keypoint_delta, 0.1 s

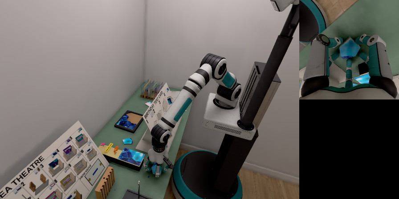R 75 819 589, 0 100 0, -95 0 32, 64, tips 0 -40 147, 38 -12 147, 24 33 146, -24 32 147, -38 -12 147. Base. Camera 841, 2 55 84, 100 -4 0

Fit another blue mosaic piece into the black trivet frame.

R500503499491500504509500498t500505500i495501500m497496500r504495500l505502500 B500500500
